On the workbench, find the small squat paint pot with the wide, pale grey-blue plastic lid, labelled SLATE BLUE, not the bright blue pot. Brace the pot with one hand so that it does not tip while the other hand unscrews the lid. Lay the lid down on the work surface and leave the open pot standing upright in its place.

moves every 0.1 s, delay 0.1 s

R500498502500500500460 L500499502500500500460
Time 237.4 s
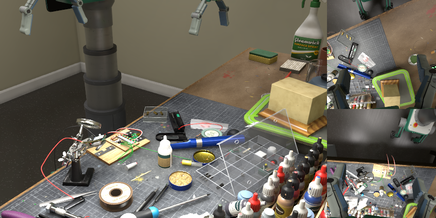C526 R437543431500600500568500574116e430426489 L526554472500600500568500574116e533452542

R506499506504503500460 L504500501500507500460
R515501513510507500460e503503486 L509503500500519500460
R525503520517512501460e499502473 L516506499500531500500
R532504525522516501461e501505466 L521508498500541500460
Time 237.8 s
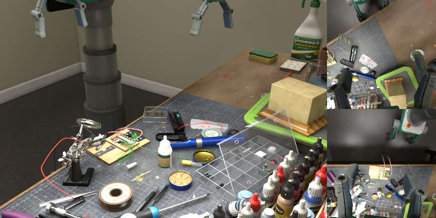C526 R442543434500600510573493568073e431427487 L528555472500600500580500560102e535454543

R536504528525518501500 L523508498500546500460
R539503530526518501500 L523508499499548500460
R540503531526518500500 L523508499499548500464
R540503532526518500500 L523507499500548500500e524528504
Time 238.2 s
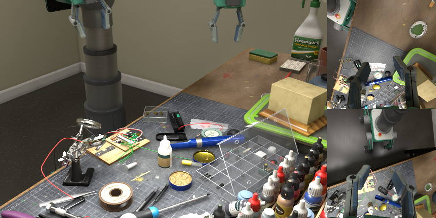C526 R457546445504590543587475542048e434430474 L538559471500600500600500497036e546463545

R541504532526519500500 L523507498500548500500
R542504531526519500500e513523465 L524507498500548500500
R543504532526519500500e513526466 L523506498500549500500
R543504532526519500500e513527467 L522505498499549500500
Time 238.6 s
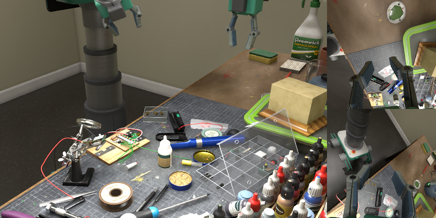C526 R475548458519569570594468506048e439437461 L548563469500600500575501433035e554473547

R544504533526519500500e513529468 L523504498499548500500
R544503532525518500500e513531471 L523504498500548499500
R545504532524518500500e514533474 L523504499500548499500
R544504531522517500500e515534477 L522503499500548500500
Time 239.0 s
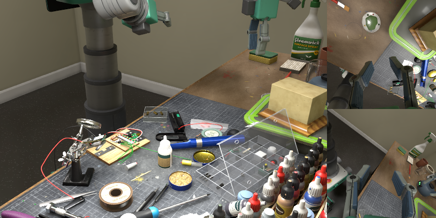C526 R493550472538540583592473471048e444449449 L558565468500600501513501401035e560482548

R544504532521516500500e517536481 L522502498499549500500
R544504532521516500500e518538485 L522501498499549500500
R545505531519515500500e520539490 L521501499500544500500
R544505531516513500500e521537496 L517500499500536500500
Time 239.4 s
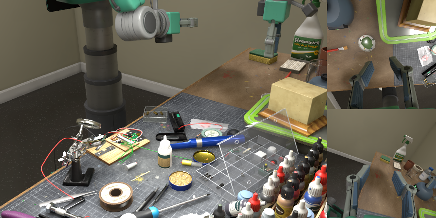C526 R512552485556514581583488445048e451462442 L568567467500600500446500416035e562489549

R539504528513510500500e520532501 L510499499500523499500
R531504524510508500500 L503499500500510499500
R520502516506506500500
R508501507 L498498501
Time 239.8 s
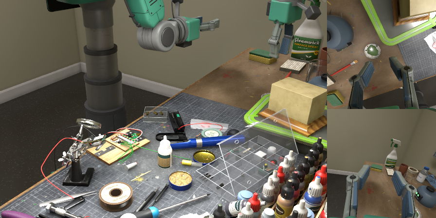C526 R528554496566501575575499434048e459475441 L572567466500600501425500434035e563492549

hold
R498499500500500500500
hold
hold
hold
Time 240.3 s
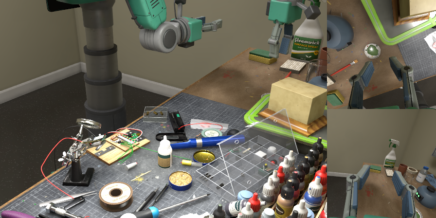C526 R529555496567500574574500433048e460477441 L572567467500600501425500434035e563492549

hold
R498497501 L497497501
hold
hold
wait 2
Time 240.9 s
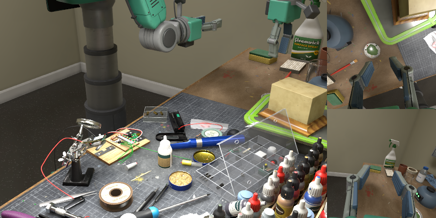C526 R529554497567500574574500433048e459477442 L572567467500600501425500434035e563491549

Le502512500
Le505521502
Le506527503
Le505529503
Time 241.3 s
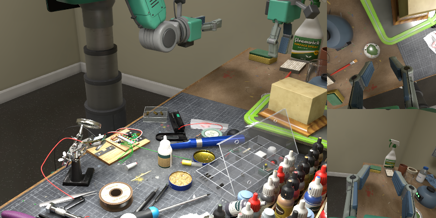C526 R528554497567500574574500433048e459477442 L571567467500600501425500434035e564495550

Le503529501
Le501527499
Re500501500 Le500527499
Le498528499
